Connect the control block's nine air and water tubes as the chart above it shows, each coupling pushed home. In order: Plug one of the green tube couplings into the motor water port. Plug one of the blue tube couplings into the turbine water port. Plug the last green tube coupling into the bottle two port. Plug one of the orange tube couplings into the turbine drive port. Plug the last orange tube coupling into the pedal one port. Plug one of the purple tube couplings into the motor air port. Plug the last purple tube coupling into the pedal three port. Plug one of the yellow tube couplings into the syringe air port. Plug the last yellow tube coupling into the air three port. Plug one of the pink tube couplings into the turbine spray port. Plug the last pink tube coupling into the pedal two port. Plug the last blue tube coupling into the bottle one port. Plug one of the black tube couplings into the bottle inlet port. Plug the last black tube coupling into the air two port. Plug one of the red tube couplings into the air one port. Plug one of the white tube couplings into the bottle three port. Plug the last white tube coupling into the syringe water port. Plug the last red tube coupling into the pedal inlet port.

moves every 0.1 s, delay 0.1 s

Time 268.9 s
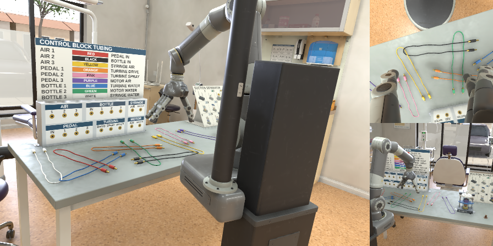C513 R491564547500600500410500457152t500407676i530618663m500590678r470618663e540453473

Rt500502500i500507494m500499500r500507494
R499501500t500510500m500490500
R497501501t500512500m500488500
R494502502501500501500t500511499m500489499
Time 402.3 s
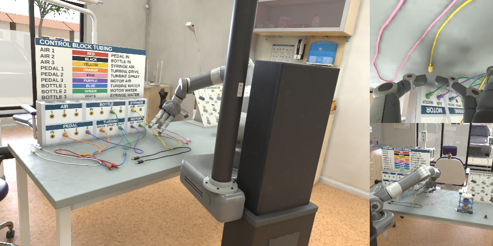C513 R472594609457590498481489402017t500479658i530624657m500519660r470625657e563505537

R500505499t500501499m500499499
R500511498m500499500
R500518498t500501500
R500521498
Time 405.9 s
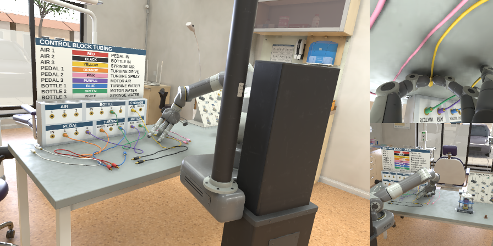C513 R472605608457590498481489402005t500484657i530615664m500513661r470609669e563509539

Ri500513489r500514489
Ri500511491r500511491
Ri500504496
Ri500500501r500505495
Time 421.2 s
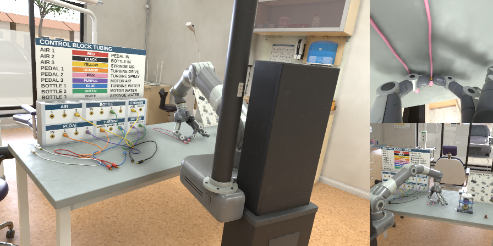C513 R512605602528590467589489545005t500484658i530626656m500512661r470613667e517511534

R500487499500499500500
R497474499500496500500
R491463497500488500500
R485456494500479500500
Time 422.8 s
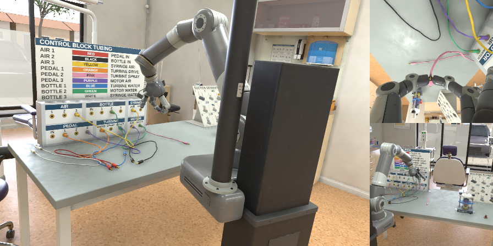C513 R469564580523590536421496561005t500484658i530626656m500512661r470613667e518465490

R465500479499457499500
R464500479499457499500
R465500479499457500500
R466500480500456500500
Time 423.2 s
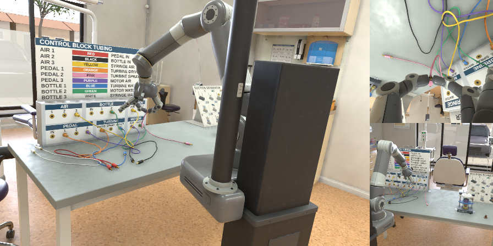C513 R453564570498591542400498498005t500484658i530626656m500512661r470613667e524460485

R467500481500457500500
R468501482500459500500
R470509487500465500500
R474520494499473500500
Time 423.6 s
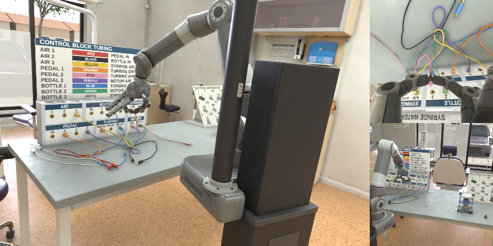C513 R438566561475590534420501439005t500484659i530626656m500512661r470613667e528460487

R478535503499484500500
R483547511499494501500
R485549515
R487545517500500501500
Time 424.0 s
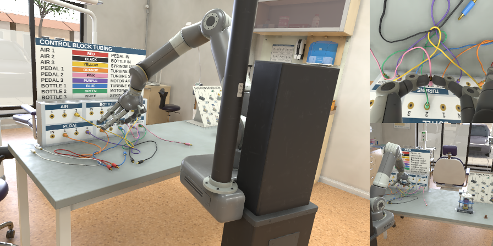C513 R429584564470591529431500427005t500484659i530626656m500512661r470613667e521469500

R488533516
R489520515
R493509511
R496504507
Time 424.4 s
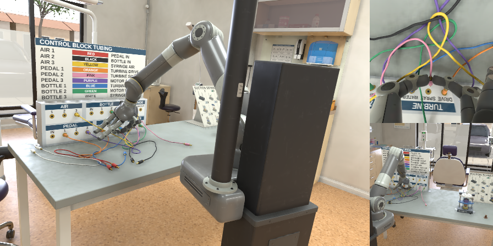C513 R423594570469591529431500427005t500484659i530626656m500512661r470613667e515476507

hold
R500500501
hold
hold
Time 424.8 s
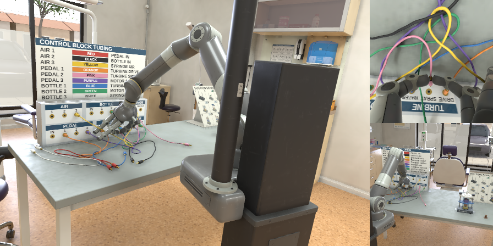C513 R423595571469591529431500427005t500484659i530626656m500512661r470613667e514477508

R498500503500501500500
R494500506500502500500
R491499510500502500500
R489499512500503500500
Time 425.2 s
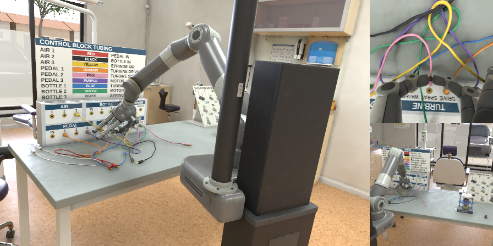C513 R420594574470591530429500429005t500484659i530626656m500512661r470613667e513479509

R488499512500503500500
R489501510
R492501508
R495501506
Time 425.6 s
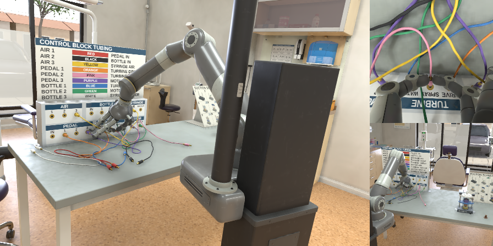C513 R416595578471591530428500431005t500484658i530626656m500512661r470613667e509483511

R495501505
R494500505
R494499505500499501500
R492499507i500499501r500505496
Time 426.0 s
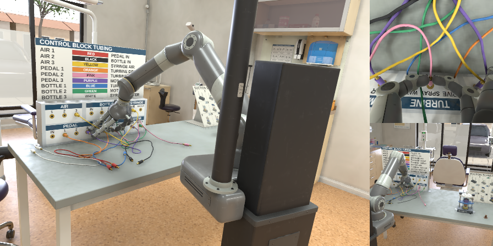C513 R415595579471591530429500430005t500484658i530626656m500512661r470613667e508485512

R491500508500500500500
R490499509r500505496
R489499510501501501500r500505496
R489499510r500505496
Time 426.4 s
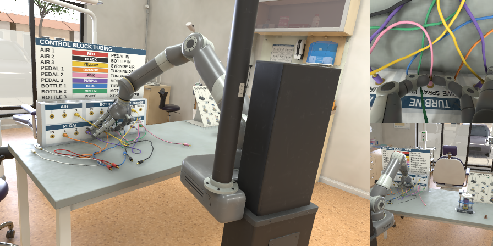C513 R414595580470591529431500427005t500484658i530626656m500512661r470614666e509486514

hold
hold
hold
hold
R493500506499505500500t500497500m500506499r500507494
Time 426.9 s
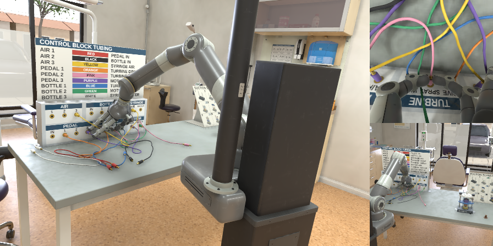C513 R414595581469591529433500426005t500484658i530626656m500512661r470614666e509487515

R495500505t500496500m500507499r500509493
R496500504i500498501m500508498r500510492
R496500503t500495500r500510491
Ri500498501m500501500
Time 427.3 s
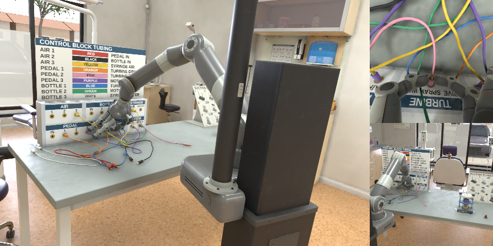C513 R414595581469591529433500426013t500482657i530625657m500518659r470620661e509487515

R498500502m500499501
R499500501t500497501m500498501r500505494
R500501499500503501500r500506494
R502502496t500498502r500507493
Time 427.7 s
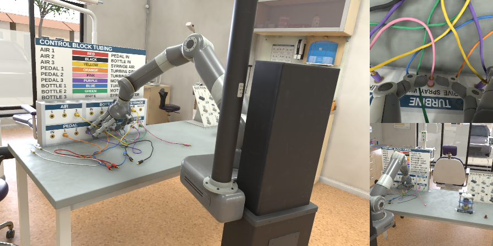C513 R414595581469591529432501427015t500480657i530624657m500518660r470621660e509486514

R505503495499502500500t500499502r500507492
R503503497
R501502500500500500500t500500501i500500501r500503497
Rt500501501r500502498
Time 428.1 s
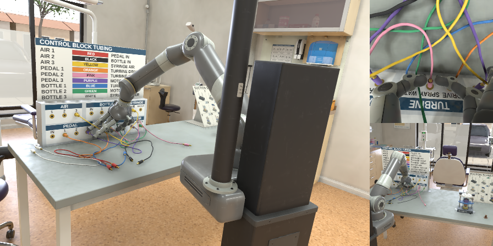C513 R415596579469590529431500427015t500479658i530624657m500518660r470623659e509485513

R501502500
hold
Rt500501500
Rt500504500m500496500
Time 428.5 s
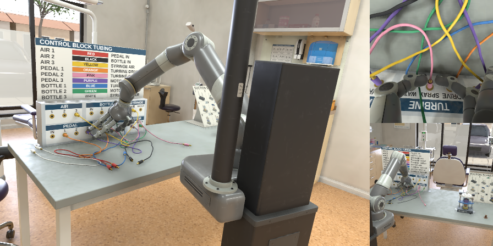C513 R415596579469590529432500427014t500480659i530625657m500517660r470622659e509485513

Rt500505499m500495500
Rt500505499m500495500
Rt500504500m500495500
Rt500504500m500495500
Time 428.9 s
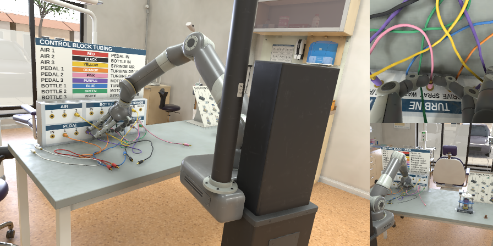C513 R415596579469590529431500427003t500485658i530625657m500512660r470622659e509485514

Rt500499500m500495500
Rt500505497i500498502m500491495r500501499
Rt500512493i500495505m500481488r500498502
Rt500517489i500491508m500475482r500494505
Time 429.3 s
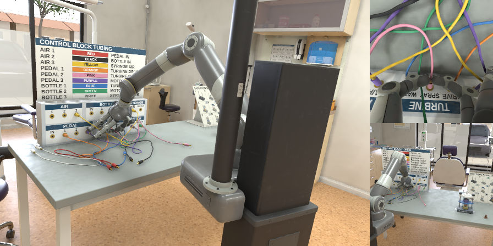C513 R415596579469590529431500427001t500486658i530624658m500510660r470621660e509485514

Ri500491507r500491507
Rt500517489i500492506m500476483r500490508
Ri500492506m500476483
Ri500492506r500492506
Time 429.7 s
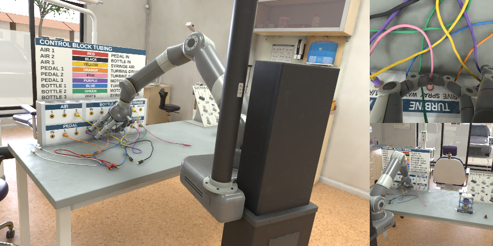C513 R415596579469590529431499427000t500486658i530615665m500509659r470616665e510485514

Ri500508494r500507494
Ri500510491r500512490
Ri500509492
Ri500507494r500512489
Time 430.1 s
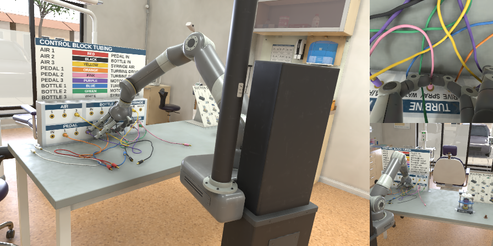C513 R415597579469591529432500427000t500487658i530622659m500509659r470623659e510485514

Rr500508492
Rr500501499
Rr500497503
hold
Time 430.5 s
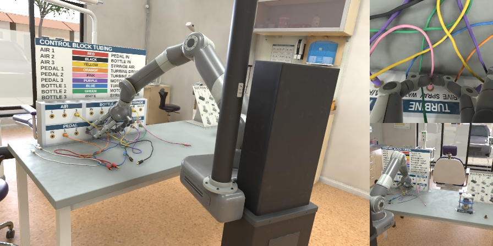C513 R415597579469591529432500427000t500487658i530626655m500509659r470628654e509485514

hold
hold
R498499502
R497499504
R495499506
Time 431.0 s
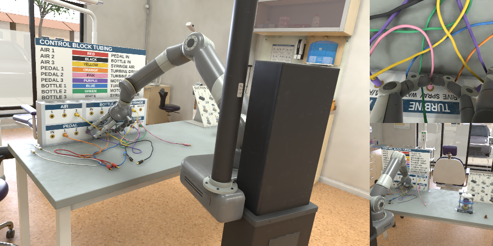C513 R415597579469591529431500427000t500487658i530626656m500509659r470626656e509486514

R493499508
R492499508
R492499509
Rr500499501
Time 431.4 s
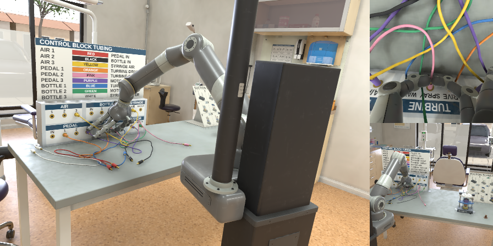C513 R414597580470591529431500427000t500487658i530626656m500509659r470626656e508487514

hold
Rr500496504
Rr500494505
Rr500494505
R495499507r500495505
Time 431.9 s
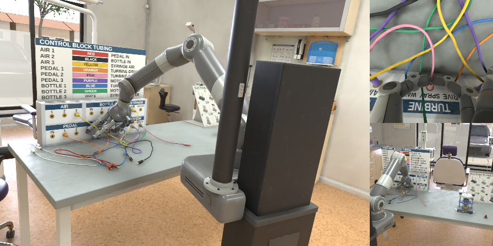C513 R414597580469591529431500427000t500487658i530626656m500509659r470624658e508487515

R497500505
R498500503
R500501501
hold
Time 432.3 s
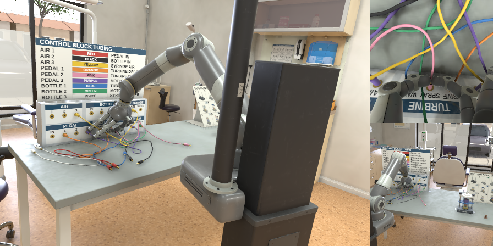C513 R414597580468590529432499427000t500487658i530626656m500509659r470621660e509486514

hold
Rt500497499i500498501m500496497r500503497
Rt500491500i500498502m500512501
Rt500490500m500514501r500504496
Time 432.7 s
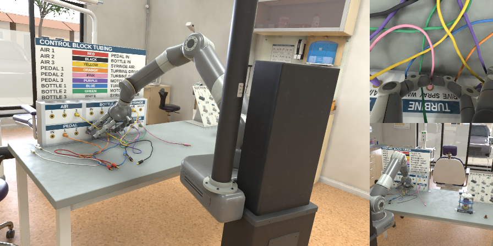C513 R414597580468590529432499427003t500484657i530625657m500511659r470620661e509486514

Rt500491500i500499501m500514501r500505495
Rt500493501m500504501r500505495
Rt500494501r500506494
R501502501
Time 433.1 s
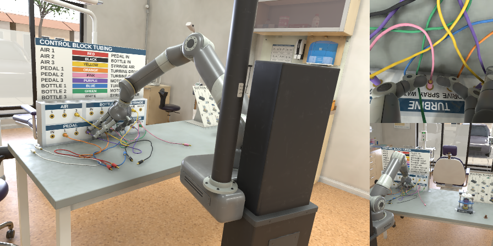C513 R414596580468590529432500427018t500478656i530624657m500520660r470620661e509486514

R502499500m500500501r500507493
R504495498t500496503m500500501r500508492
R510489492m500499500r500508492
R517484484t500500502i500500499r500506495
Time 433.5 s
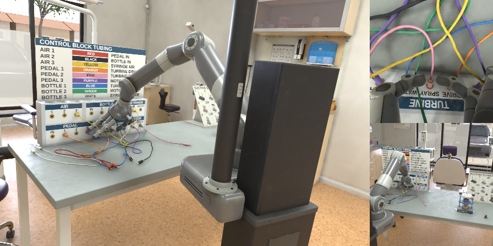C513 R416594578469590529432500427022t500475658i530624658m500520661r470622659e511483512

R524478475t500503500
R530475472499502500500t500504499i500501499m500499500r500502498
R538476478499509500500t500504499r500499501
R545481487499518500500
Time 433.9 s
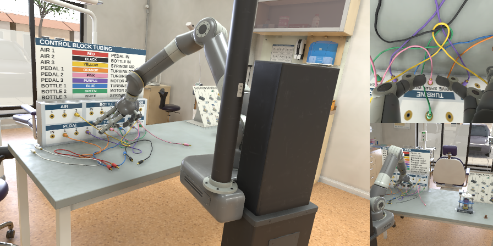C513 R430584568470590531427499431018t500478658i530625656m500519660r470626656e521469500

R551489499499527500500
R556496508498534500500
R559500513498537501500
R560500514499539501500e502493487
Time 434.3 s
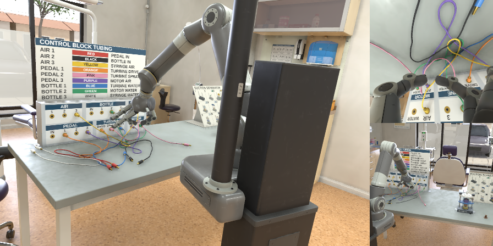C513 R454581571485590540404496473017t500479658i530625657m500519660r470625657e524462488

R560500513500539500500
R560501514500539500500
R556502513500539500500
R552503512500540500500
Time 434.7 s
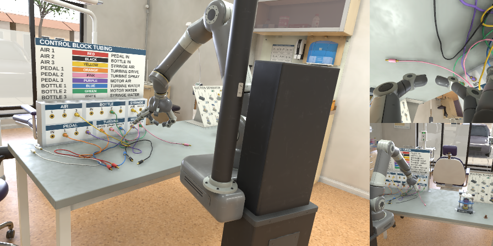C513 R481581577508591541405494531016t500479658i530625657m500519660r470625657e525460486

R542506509501542501500
R532509506501544501500
R525511503501545500500
R521512502501546499500
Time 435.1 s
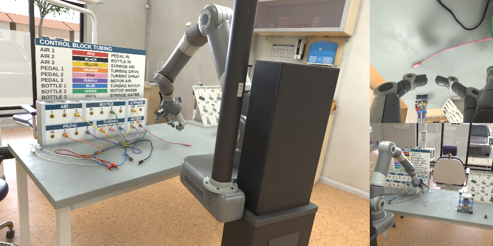C513 R498585579533591526453492588016t500479658i530625657m500519660r470625657e519465491

R520513502501546499500
R520513502502544500500
R518514502502537500500
R514514501501529499500
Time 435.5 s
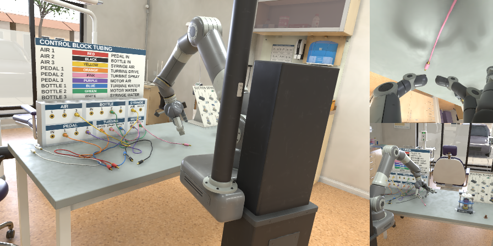C513 R506591580543590504513489598016t500479658i530625657m500519660r470625657e512473501

R508513501500518499500
R504510501500508500500
hold
hold
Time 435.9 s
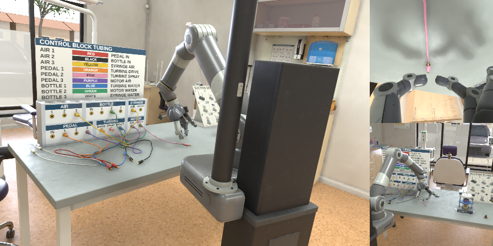C513 R508594580543590499526489596016t500479658i530625657m500519660r470625657e510477505

hold
hold
R499506499t500499500m500499500
R499512499t500501499i500498502m500496498r500499501
R499518499t500501500i500500501m500499500r500500499
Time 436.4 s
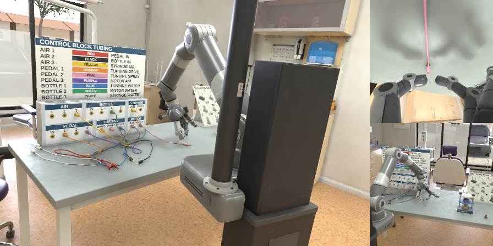C513 R507597580543590499525489596016t500479658i530624657m500518660r470625657e509478506

R499521499500499500500
R499519499
R499514499m500501500r500505496
R500508500i500501499r500505496
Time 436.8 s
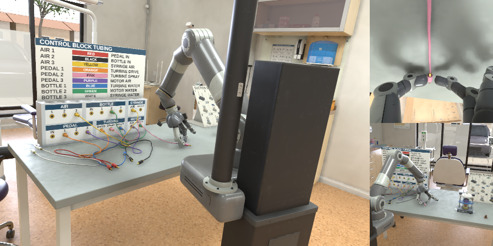C513 R507605579544590499524489596014t500480658i530623658m500517660r470620661e507482508

R500504500
R500504501t500499501
Ri500502498
Rt500498502
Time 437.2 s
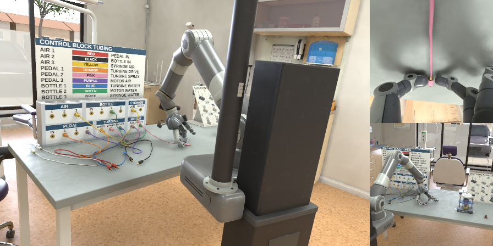C513 R507605579543590499524490596014t500481656i530623659m500518660r470625657e507482509

hold
Rt500502502i500502498m500496500
Rt500503501m500495500
hold
Rt500503501m500495500
Rt500499502m500495500
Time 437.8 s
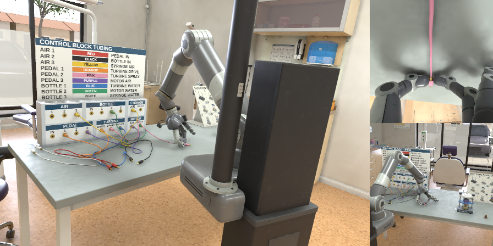C513 R507605579543590499524490596007t500484656i530622659m500514660r470625657e507482509

Rt500502499i500501499m500491495r500498502
Rt500508495i500497502m500483488r500494505
Rt500514492i500494505m500476483r500493506
Ri500492506r500492506
